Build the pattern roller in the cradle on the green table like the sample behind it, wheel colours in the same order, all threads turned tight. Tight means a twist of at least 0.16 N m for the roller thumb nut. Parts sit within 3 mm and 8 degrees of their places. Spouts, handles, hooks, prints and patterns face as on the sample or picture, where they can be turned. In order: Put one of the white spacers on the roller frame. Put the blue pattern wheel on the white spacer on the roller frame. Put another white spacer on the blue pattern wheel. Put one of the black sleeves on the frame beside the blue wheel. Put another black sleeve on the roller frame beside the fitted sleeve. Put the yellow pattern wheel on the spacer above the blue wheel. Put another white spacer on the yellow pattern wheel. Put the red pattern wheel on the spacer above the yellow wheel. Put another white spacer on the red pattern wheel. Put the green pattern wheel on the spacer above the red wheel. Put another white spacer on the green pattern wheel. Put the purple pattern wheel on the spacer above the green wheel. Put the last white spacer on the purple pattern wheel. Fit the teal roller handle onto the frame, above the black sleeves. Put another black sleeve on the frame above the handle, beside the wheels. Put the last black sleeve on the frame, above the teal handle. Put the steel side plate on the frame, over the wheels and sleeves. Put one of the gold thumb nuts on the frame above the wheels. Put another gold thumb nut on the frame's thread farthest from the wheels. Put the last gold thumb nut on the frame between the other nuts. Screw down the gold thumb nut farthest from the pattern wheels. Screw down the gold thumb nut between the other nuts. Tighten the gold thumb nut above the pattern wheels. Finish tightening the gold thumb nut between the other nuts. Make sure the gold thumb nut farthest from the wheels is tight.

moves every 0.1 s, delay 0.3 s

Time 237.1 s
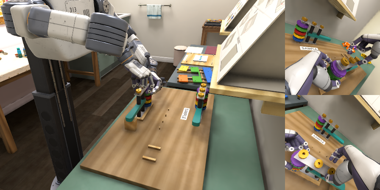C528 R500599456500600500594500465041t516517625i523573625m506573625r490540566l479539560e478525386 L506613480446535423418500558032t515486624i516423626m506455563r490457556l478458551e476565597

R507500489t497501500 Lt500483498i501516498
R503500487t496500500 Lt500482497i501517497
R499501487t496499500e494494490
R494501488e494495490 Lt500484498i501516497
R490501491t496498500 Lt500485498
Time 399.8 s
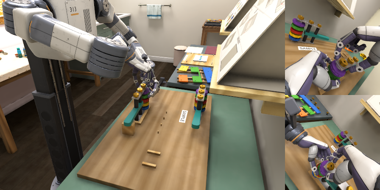C528 R501599472500600500600500503036t515521625i524572625m506572625r490540566l479539559e476541388 L502613473446534423418500558030t515484624i515422625m506457572r490460564l479460557e477569593

R500500500 Lt502477495i504521496m500500497r500500497l501499498
Lt501483497i503516498m500500497l501499498
Lt500488498i501512498m500500497r500499497l500499498
Rt500503499i500497500m500496500 Lt500492499i501508499m500500497l500500498
R502500499t500511498m500496499r500500499 L500501500t500490499m500499498l500499499
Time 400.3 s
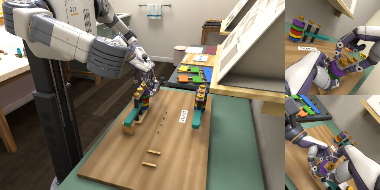C528 R501599472500600500600500503036t515521625i524572625m506572625r490540566l479539559e476541388 L502613473446534423418500558030t515484624i514422625m506457568r490460560l479460555e477569593

R503500498500501500500t500503500i500497500m500497500r500501500 L500502500t501485498i501513498r500498499
Rt501511498i499496499m500496499r500500499 Lt502476495i502522496m500499500
Rt502520494i499490498m500491497r500500497l500500498 Lt502467492i503530493
R501500500t499497500i500500501m500501500r500499500l500500501 Li503530492m500499500
Rt499492501r500500501l500500501 Lt501469492l500500499
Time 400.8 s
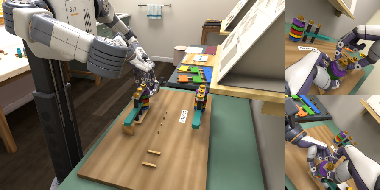C528 R501599472500600500600500502026t515527624i524569625m506569625r490540566l479539559e476541388 L502613473446534423418500558031t515485624i516421625m506456563r490459557l479459552e476569593

Rt500490502i500503501m500505502 Lt501471493i503529493
Rt500494501m500502501 Lt500473493i502526494m500500499r499499499
Rt500499501 L501501500t501475494i502524495
Rt500507500i500494500m500495500 Lt500478495i501521496
Lt500479496i501520497
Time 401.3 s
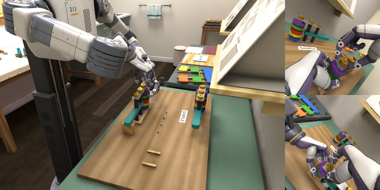C528 R502599472500600500600500502029t515525624i524568626m506569625r490540566l478539560e476541388 L502613473446534423418500558031t516484624i516422625m506455563r490457557l478458551e476569593

Rt500508500i500493500m500495500 Lt500480496i501519497
Rt500501500i500493500m500495500
Ri500498499m500495500
Rm500495500 Lt500479496i502521496
Rm500495500 Lt500477496i502523496
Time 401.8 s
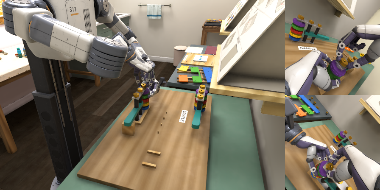C528 R501599472500600500600500502020t515528625i524563626m506564625r490540566l478539560e476541388 L502613473446534423418500558031t516484624i515421625m506455563r490457556l478458551e476569593

Rt500504499m500499500 Lt500477495
Rt501515496i499494498m500496497r500500499l501500499 Lt500476495
Rt502525492i498489497m499491495r500500497l501500497
Rt503528490i498487496m499488494
Ri498486495r500500497 Lt500477496i502521496
R501500500501510500500t503527490r500500497l501500497
R500500500500527500500i498486495e507514523
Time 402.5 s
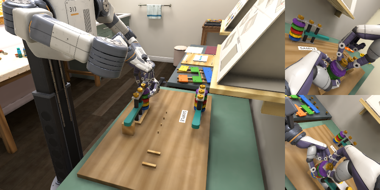C528 R501599472500600500600500502017t515528625i524562625m506560625r490540565l479539559e476541388 L502613473446534423418500558031t516484624i516422626m506455563r490457556l478458551e476569593

R500500500500541500500t504528489m499488494r500500497
R500500500499546500500t506530489i497486495m499487494r500500497l500500498e511518541
R499500500499537500500t510529489m499485493l500500498e510507532
R500500499499519500500t513529489r500501498l500501498
R500500499500506500500t515528489r500501498
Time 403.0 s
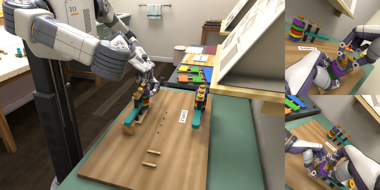C528 R501599472500600501596500470014t510530624i524560625m506560625r490540561l479539555e478546396 L502613473446534423418500558031t516484624i516421626m506455563r490457556l478458551e476569593

Lt500476495i502522495
Rt516528489i497486495r499501499l500501499
Rt519527489
Ri497490496m501487493
Lt500475494i501524495
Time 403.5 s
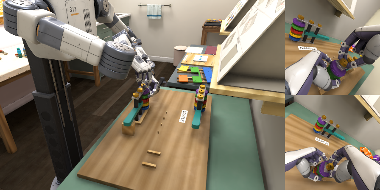C528 R501599472500600500581500441012t507532623i524559625m505559625r490541557l479540552e480548404 L502613473446534423418500558031t516484625i516422626m506455563r490457556l478458551e476569593

Lt500474494
Ri497486495
Rt516527489
Ri497489497 Lt500476495i502523495
hold
